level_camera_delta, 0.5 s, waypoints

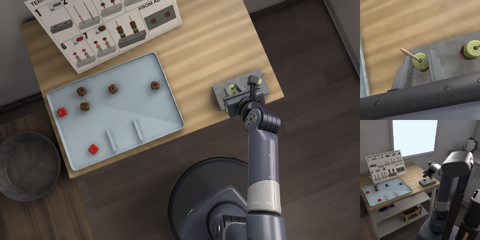R 157 937 211, -21 79 58, 94 0 34, 26. Base. Camera 1869, -1 99 12, 100 1 0

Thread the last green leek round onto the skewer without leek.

R500515500500500500498 B500500500
